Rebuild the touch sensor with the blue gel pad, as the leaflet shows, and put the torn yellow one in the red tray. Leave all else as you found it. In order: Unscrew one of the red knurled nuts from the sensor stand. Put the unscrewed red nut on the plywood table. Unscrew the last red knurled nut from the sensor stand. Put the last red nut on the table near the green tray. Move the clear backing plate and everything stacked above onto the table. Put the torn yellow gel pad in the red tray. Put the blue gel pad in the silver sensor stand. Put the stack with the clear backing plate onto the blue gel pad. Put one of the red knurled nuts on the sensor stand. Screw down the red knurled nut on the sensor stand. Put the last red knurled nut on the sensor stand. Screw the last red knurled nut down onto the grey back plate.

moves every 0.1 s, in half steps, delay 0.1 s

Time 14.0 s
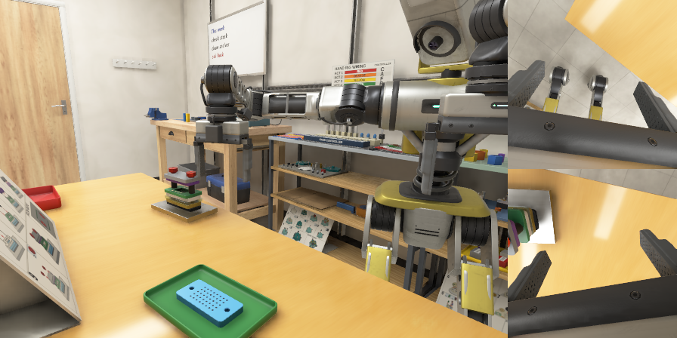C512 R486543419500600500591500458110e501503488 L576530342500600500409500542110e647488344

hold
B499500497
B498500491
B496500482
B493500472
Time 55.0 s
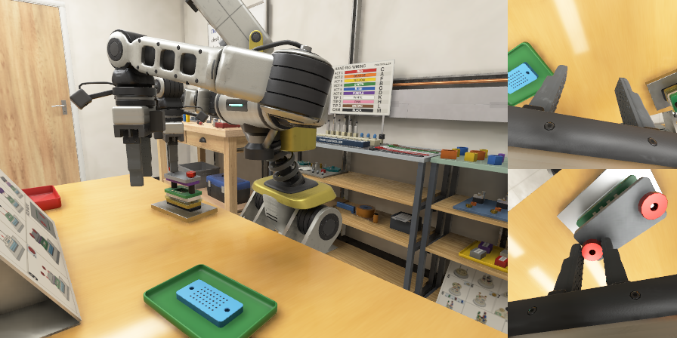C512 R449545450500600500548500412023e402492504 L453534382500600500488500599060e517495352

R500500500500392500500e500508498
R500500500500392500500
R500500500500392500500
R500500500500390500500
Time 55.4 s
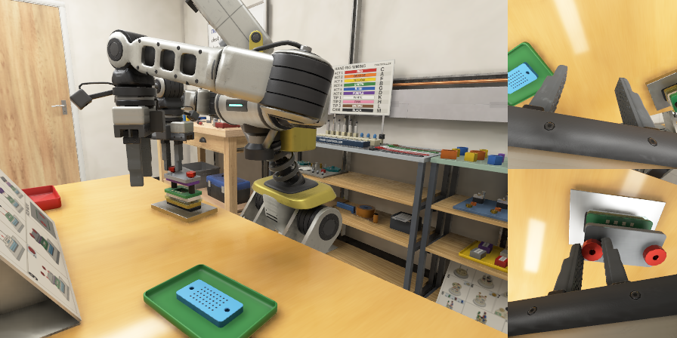C512 R449545450500600500597500475023e402494504 L453534382500600500488500599060e517495352

R500500500500390500500
R500500500500392500500
R500500500500392500500e500502500
R500500500500392500500
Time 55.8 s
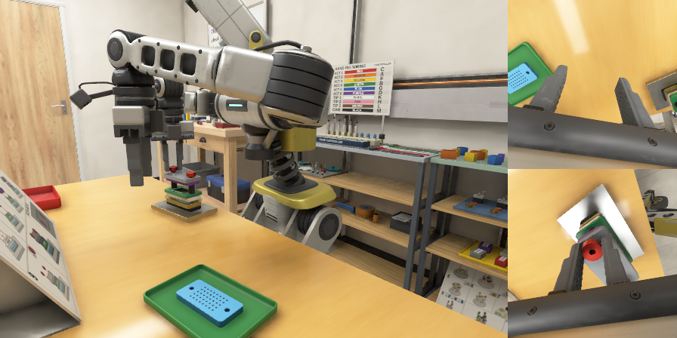C512 R449545450500600500584500554023e402498504 L453534382500600500488500599060e517495352

R500500500500392500500
R500500500500392500500
R500500500500392500500
R500500500500392500500
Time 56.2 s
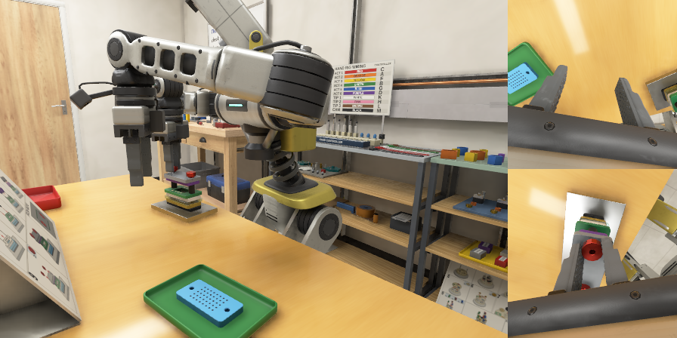C512 R449545450500600500519500598023e401499504 L453534382500600500488500599060e517495352

R500500500500390500500
R500500500500390500500
R500500500500392500500
R500500500500392500500e500502498
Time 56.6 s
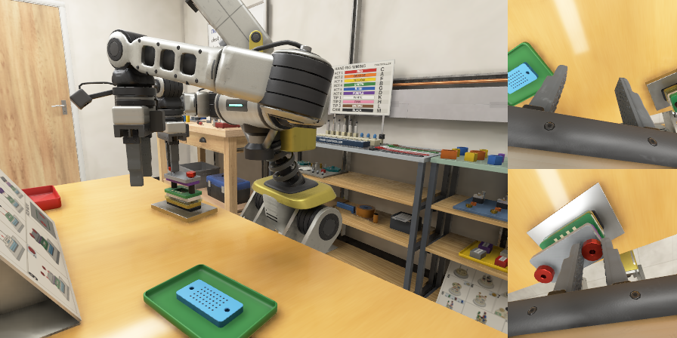C512 R449545450500600500441500580023e401502503 L453534382500600500488500599060e517495352

R500500500500392500500
R500500500500392500500
R500500500500392500500
R500502500500394500500
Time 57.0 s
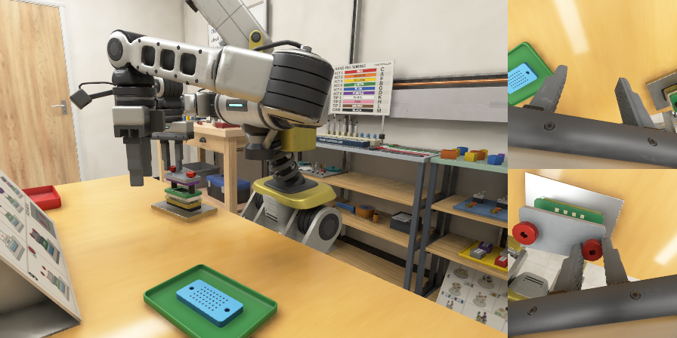C512 R449545450500600500401500512023e402503503 L453534382500600500488500599060e517495352

R500500500500410500500
R500500500500430500500
R500498500500460500500
R500494500
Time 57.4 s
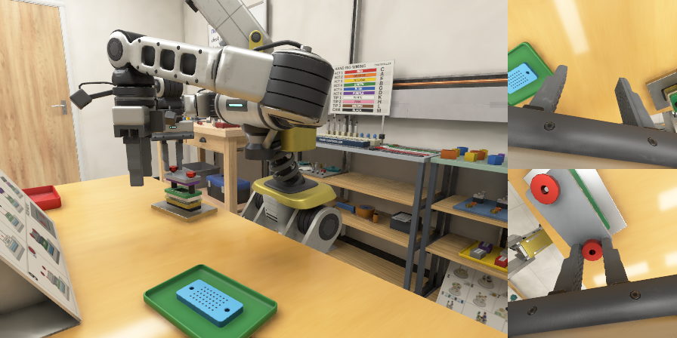C512 R449545450500600500415500447023e402505502 L453534382500600500488500599060e517495352

hold
hold
hold
R500484500 L503500513500506500500
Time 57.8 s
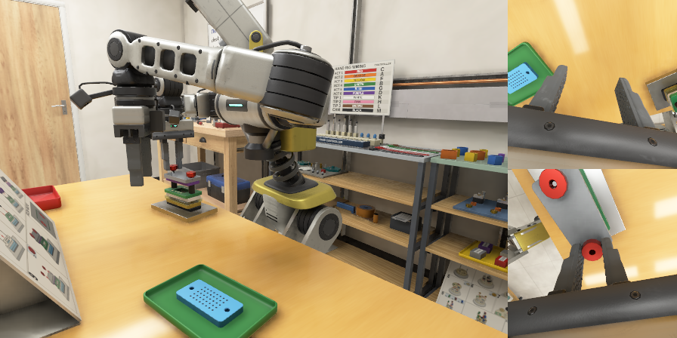C512 R449544450500600500418500443023e402505502 L453534382500600500488500599060e517495352

R496468501500502500500e498476501 L505502530500514500497
R480474499500512500500e497480514 L509502549500524500500
R462488495500522500500e495492523 L512504564500532500497
R448498494500530500500e493502529 L512504575500536500500
